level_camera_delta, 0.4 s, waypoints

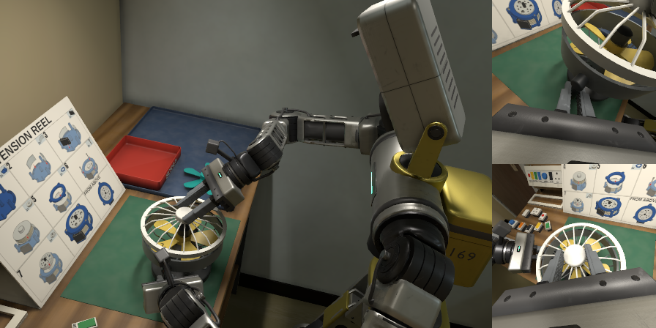R -49 633 738, -73 63 -27, -34 0 94, 39. L -78 754 647, -25 56 79, 95 -1 31, 12. Base. Camera 1670, 7 56 83, 99 -12 0

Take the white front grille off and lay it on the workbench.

R500471509500501500490 L499502499497500500488
